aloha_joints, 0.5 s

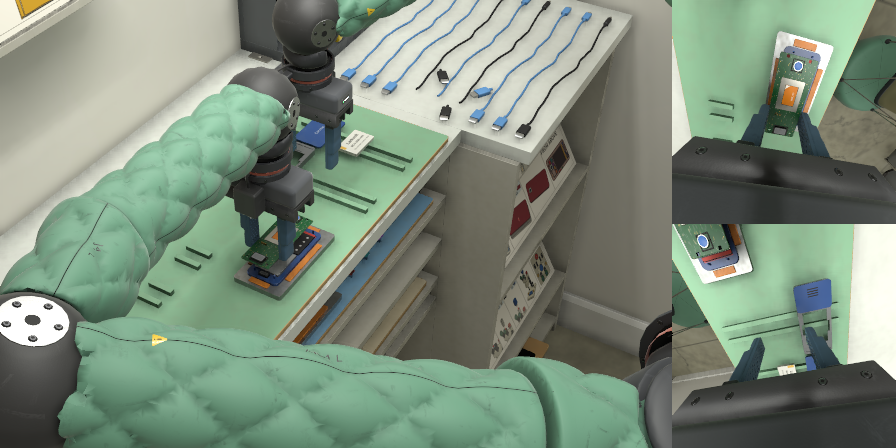R joints 111 26 -106 105 -73 80 -27, 716 23 63, 0 -1 -100, 98 20 -1, 58. L joints 120 50 -115 123 105 -78 -10, 631 191 55, 0 0 -100, -98 -20 0, 41. Torso joints 457. Camera -62 828 901, 51 -56 -66, -74 -67 0
[2.087, 0.866, -2.006, 2.154, 1.825, -1.367, -0.180, 0.37, 1.936, 0.447, -1.843, 1.825, -1.282, 1.393, -0.470, 0.53, 0.457]

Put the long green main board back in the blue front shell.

[2.075, 0.858, -2.008, 2.168, 1.812, -1.352, -0.158, 0.29, 1.907, 0.399, -1.857, 1.706, -1.288, 1.382, -0.537, 0.53, 0.457]
